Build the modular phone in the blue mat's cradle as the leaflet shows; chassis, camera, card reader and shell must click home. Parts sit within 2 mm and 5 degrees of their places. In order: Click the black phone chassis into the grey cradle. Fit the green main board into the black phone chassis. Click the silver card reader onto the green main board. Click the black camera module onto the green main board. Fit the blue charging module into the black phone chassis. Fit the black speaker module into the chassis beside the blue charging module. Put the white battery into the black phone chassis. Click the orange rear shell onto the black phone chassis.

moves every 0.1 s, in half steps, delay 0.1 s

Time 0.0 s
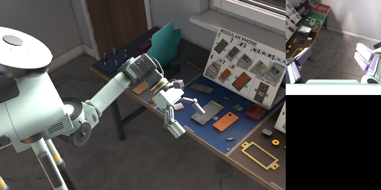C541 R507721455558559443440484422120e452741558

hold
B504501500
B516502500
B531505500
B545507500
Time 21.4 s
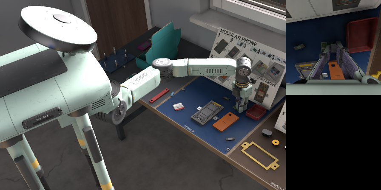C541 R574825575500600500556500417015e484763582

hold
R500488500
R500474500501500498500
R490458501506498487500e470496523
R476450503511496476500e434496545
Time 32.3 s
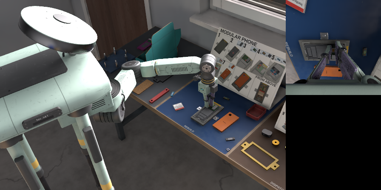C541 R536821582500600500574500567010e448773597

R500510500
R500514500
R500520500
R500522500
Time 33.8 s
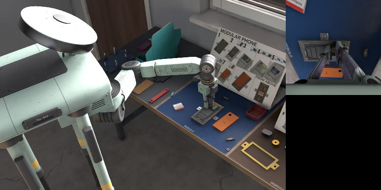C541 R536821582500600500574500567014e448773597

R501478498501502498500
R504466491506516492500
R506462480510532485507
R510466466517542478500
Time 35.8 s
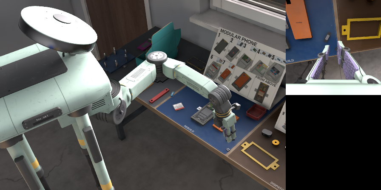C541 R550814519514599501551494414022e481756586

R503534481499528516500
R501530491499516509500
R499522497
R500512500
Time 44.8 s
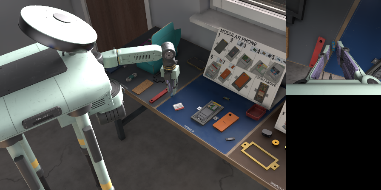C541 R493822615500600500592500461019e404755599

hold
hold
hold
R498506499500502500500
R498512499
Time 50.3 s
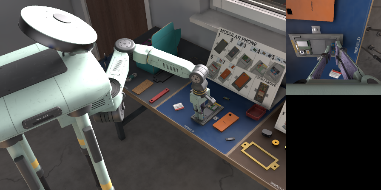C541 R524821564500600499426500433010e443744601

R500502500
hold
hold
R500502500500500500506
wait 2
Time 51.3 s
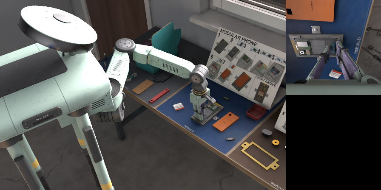C541 R524820564500600499426500433016e443744601

R513462487511510483500e490484501
R524464475516518472535
R534470463519524464500
R544476452519526464500
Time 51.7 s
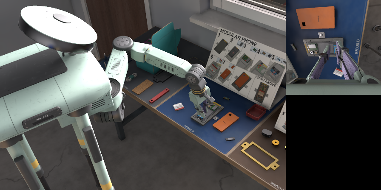C541 R528813561515599507421517441020e442741601

R552480439517530468500
R560488427512534479500
R565498420508536491500
R561508423503534507500
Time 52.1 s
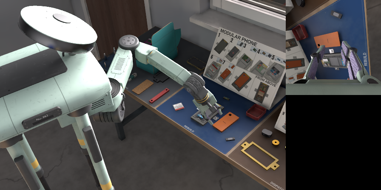C541 R540810546536592511415538464051e449739600

R552516432497530527500
R542522444495526540500
R534526453495526544500
R523530465495522537500
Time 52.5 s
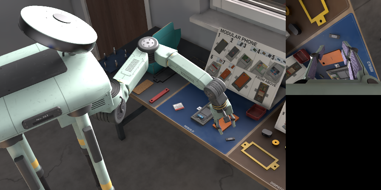C541 R551815531513599503402514486051e476740589

R515532477495516526500
R506532487497510515500
R502526497498504506500
R500516500
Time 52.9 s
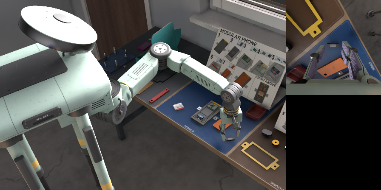C541 R553821528500600500400500494051e484744584

R500508500
hold
hold
hold
R502506501
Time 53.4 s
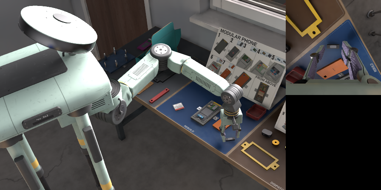C541 R553822528500600500400500494051e484745584

R502512501
R502514501
R500512500
hold
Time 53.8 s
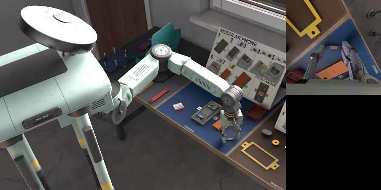C541 R554825528500600500400500494051e484746584

R500502500
R502500501502500501485
hold
R500500500500500500500
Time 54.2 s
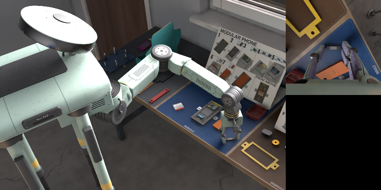C541 R554825528500600500400500494047e485746583

hold
hold
hold
R500500500500500500495
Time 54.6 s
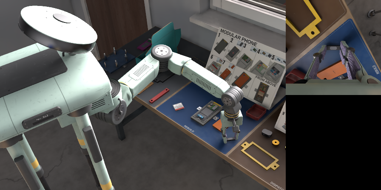C541 R554825528500600500400500494040e485746584

hold
hold
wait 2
R500490500
R499478502501502498500
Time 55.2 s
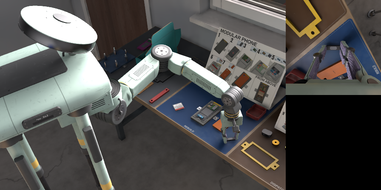C541 R554825528500600500400500494040e485746584

R496462507501508491500
R491452513502514482500
R485450526507520471500e440474537
R480454537512526464500
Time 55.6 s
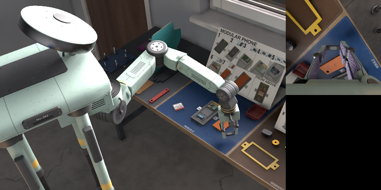C541 R552816531510600502400510501040e480742586

R472464546517530463500
R467470553520532466500
R458478563522534481500
R449484574524538497500
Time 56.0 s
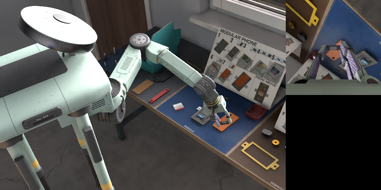C541 R545808543537592510410533530040e457734597

R445494579522540510500
R446504577517538521500
R453512567508534532500
R459518555501532539500
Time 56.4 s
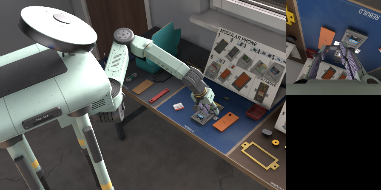C541 R535808557531594512419519555040e445729599

R468524541492530541500
R473528533488526536500
R481532521490522527500
R490532512493516517500
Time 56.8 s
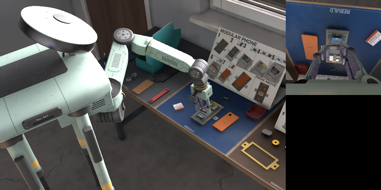C541 R528813566506600502429502571040e444729599

R496526507497508508500
R499520502
R500510500
hold
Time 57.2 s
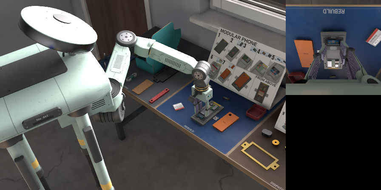C541 R527819567500600500433500574040e446733600

hold
hold
R500504500
R500508500
R500510500
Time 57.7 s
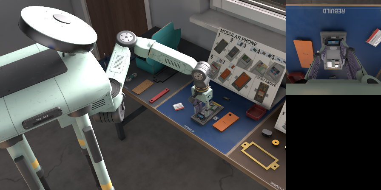C541 R527819567500600500433500574040e446733600

R500508500
R500506500
R500506500
hold
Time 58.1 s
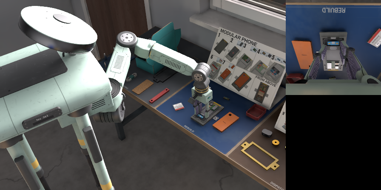C541 R527821567500600500433500574040e447734600

hold
hold
R500502500500500500510
R500502500500500500506
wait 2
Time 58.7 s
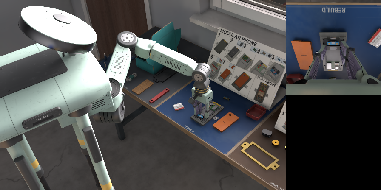C541 R527821567500600500433500574043e447734600

R500494500
R500484500
R496474502502494497500
R490470508505482489500
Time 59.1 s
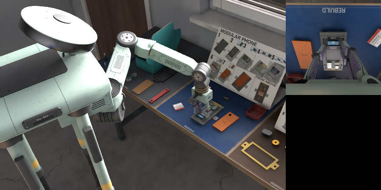C541 R527820567500600500433500574046e446734600

R482470517509472479511
R473474526513462473500
R465482532512456472500e418484501
R456486538509452472500e412496499
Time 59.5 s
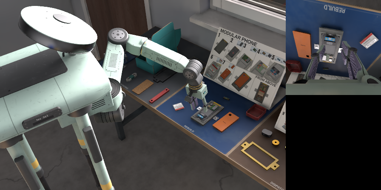C541 R522813571516598510418507556055e431727600

R446492546503446481500e414498496
R435500551496440488500
R436508549487440498500
R446514541479448510500
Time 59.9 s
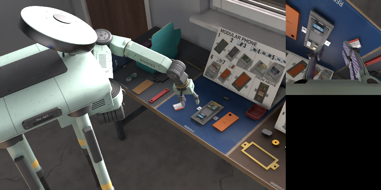C541 R512812580523596519405518524057e417727599

R456520533475454520500
R463524526474460521500
R472526517478466519500
R481528511484474513500
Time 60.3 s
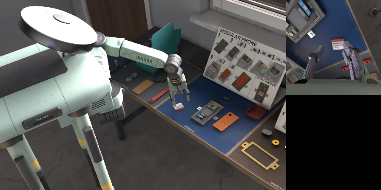C541 R502816588507599507401508486057e412730599

R491528506492484509500
R498524503
R500514500
R500506500
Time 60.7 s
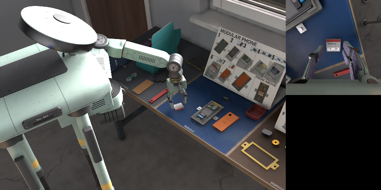C541 R499822589500600500404500473057e414733600

hold
hold
hold
R501506498500498500500
R499510497
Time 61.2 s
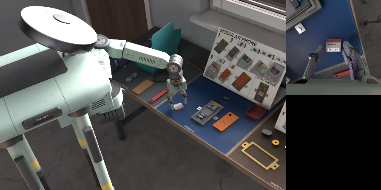C541 R499822589500600500404500473057e414734600

R499512497
R500512500
R500508500
hold
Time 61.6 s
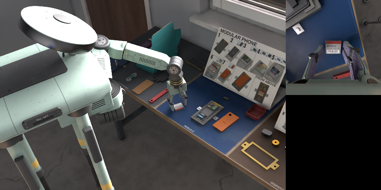C541 R499825589500600500404500472057e414735600

hold
R500500500500500500485
hold
hold
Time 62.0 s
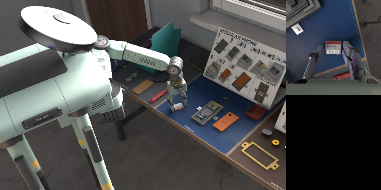C541 R499825589500600500404500472054e414735600

hold
hold
hold
R500500500500500500495
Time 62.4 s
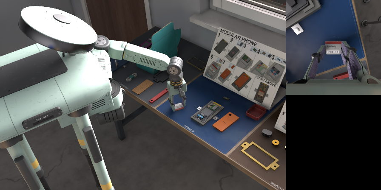C541 R499825589500600500404500472046e414735600

hold
hold
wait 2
R500488500
R501476498501498498500
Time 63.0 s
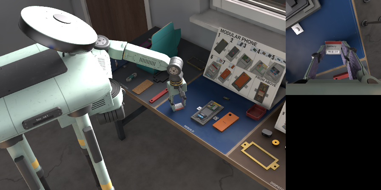C541 R499825589500600500404500472046e414735600

R506466499503484495500
R512460496508468491500
R519460493513456484500
R527466489514450478500
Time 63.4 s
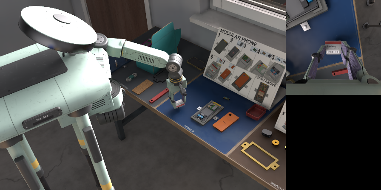C541 R501817588504600505410506457046e412729599

R533470486510446473500
R537476484506444473500e502502501
R540482483503442473500
R542486480498440474500
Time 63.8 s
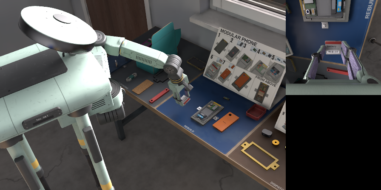C541 R507812586517597515432523430046e412728598

R545488479490438479500
R548492479483436482500
R549498477481434482500
R544500477481436485500
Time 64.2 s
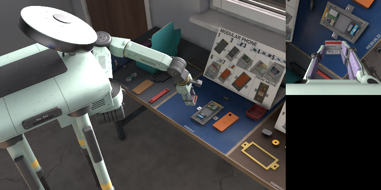C541 R517809581524595519475525407046e419731600

R542502480477440495500
R538508479473444504500
R535512480473444511500
R532514480477444513500
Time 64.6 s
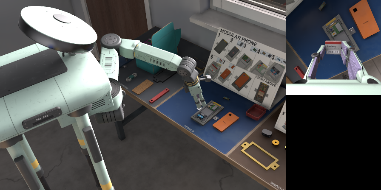C541 R526810577520597513520509402046e430737602

R527516484479446517500
R522520488482450519500
R516522491487460516500
R509524494494472508500
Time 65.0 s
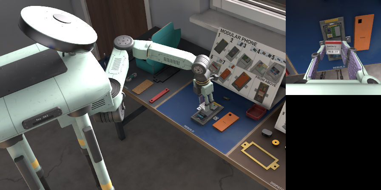C541 R532814573504600503557500418046e445740601

R504522498498486503500
R501518498
R500510500498500499500
R500504500
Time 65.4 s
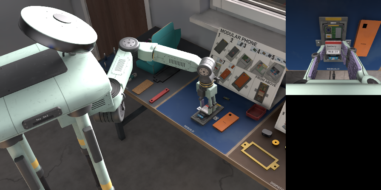C541 R533818572500600500567500425046e448743600

R499500502500500500500
hold
hold
hold
R502504501
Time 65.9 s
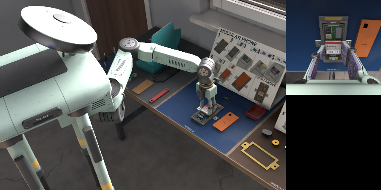C541 R533819572500600500567500426046e448743600

R502508501500498500500
R500508500
R500506500
R500506500
